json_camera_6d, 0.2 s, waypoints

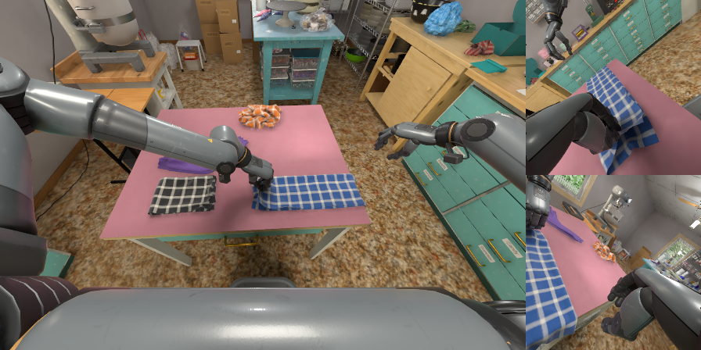R 402 -79 573, -10 44 89, -57 -76 31, 29, tips 17 24 124, 26 70 125, 6 70 125, -15 70 121. L -10 41 616, -6 59 81, -100 1 -8, 0, tips 16 -45 121, 24 -56 125, 6 -50 123, -13 -49 121. Base. Head 0 54. Camera 695, 0 -58 -81
{"right": {"position": [0.402, -0.079, 0.573], "rotation": [-0.818, 0.473, -0.326, -0.565, -0.764, 0.311], "gripper": 0.029, "thumb": [0.017, 0.024, 0.124], "index": [0.026, 0.070, 0.125], "middle": [0.006, 0.070, 0.125], "ring": [-0.015, 0.070, 0.121]}, "left": {"position": [-0.010, 0.041, 0.616], "rotation": [0.053, 0.809, -0.585, -0.997, 0.008, -0.079], "gripper": 0.000, "thumb": [0.016, -0.045, 0.121], "index": [0.024, -0.056, 0.125], "middle": [0.006, -0.050, 0.123], "ring": [-0.013, -0.049, 0.121]}, "base": [0.000, 0.000, 0.000], "head": [-0.001, 0.949]}

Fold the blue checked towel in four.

{"right": {"position": [0.402, -0.079, 0.574], "rotation": [-0.818, 0.473, -0.326, -0.565, -0.764, 0.311], "gripper": 0.029, "thumb": [0.017, 0.024, 0.124], "index": [0.025, 0.070, 0.125], "middle": [0.006, 0.070, 0.125], "ring": [-0.015, 0.070, 0.121]}, "left": {"position": [-0.007, 0.032, 0.603], "rotation": [0.053, 0.811, -0.583, -0.993, -0.017, -0.115], "gripper": 0.000, "thumb": [0.021, -0.072, 0.106], "index": [0.022, -0.036, 0.116], "middle": [0.006, -0.043, 0.119], "ring": [-0.013, -0.048, 0.120]}, "base": [0.000, 0.000, 0.000], "head": [-0.001, 0.947]}
